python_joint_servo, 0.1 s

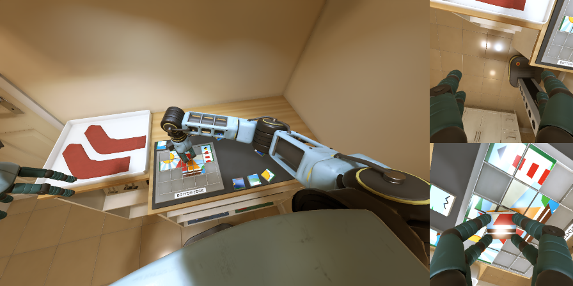R joints 58 15 -72 82 -122 94 44, 473 -24 74, 0 -1 -100, -96 -29 0, 29, tips 19 -22 130, 19 23 130, -19 23 130, -19 -22 130. L joints 94 85 -79 126 -81 102 -48, 362 331 282, 0 0 -100, 0 -100 0, 112, tips 19 66 131, 19 -66 131, -19 -66 131, -19 66 131. Torso joints 761. Base. Camera 121 -25 631, 54 -21 -82, -37 -93 0
right.servo_j([1.006, 0.254, -1.254, 1.433, -2.138, 1.640, 0.776])
right.gripper.move(0.029)
right.move_thumb(0.019, -0.022, 0.130)
right.move_index(0.019, 0.023, 0.130)
right.move_middle(-0.019, 0.023, 0.130)
right.move_ring(-0.019, -0.022, 0.130)
left.servo_j([1.634, 1.489, -1.378, 2.203, -1.414, 1.774, -0.840])
left.gripper.move(0.112)
left.move_thumb(0.019, 0.066, 0.131)
left.move_index(0.019, -0.066, 0.131)
left.move_middle(-0.019, -0.066, 0.131)
left.move_ring(-0.019, 0.066, 0.131)
torso.move(0.761)
base.move(0.000, 0.000, 0.000)

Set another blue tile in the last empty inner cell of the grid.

right.servo_j([1.045, 0.211, -1.346, 1.467, -2.098, 1.615, 0.377])
right.gripper.move(0.014)
right.move_thumb(0.019, -0.016, 0.129)
right.move_index(0.019, 0.012, 0.128)
right.move_middle(-0.019, 0.012, 0.128)
right.move_ring(-0.019, -0.012, 0.128)
